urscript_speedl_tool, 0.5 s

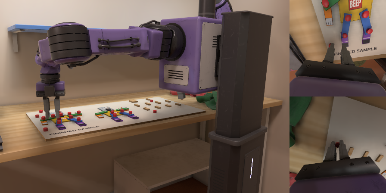R 197 259 1320, 11 99 -6, -52 1 -85, 15. L -338 256 923, 0 100 0, 98 0 22, 24. Base. Camera 321, 0 19 98, 100 -1 0

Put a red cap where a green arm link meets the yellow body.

speedl(in_tool([-0.164, 0.213, -0.024, 0.02, 0.00, -0.19]), a=5) # right
rq_move(255) # right
speedl(in_tool([-0.016, -0.024, 0.023, 0.00, 0.00, 0.00]), a=5) # left
rq_move(190) # left
set_base([0.000, 0.000, 0.000])
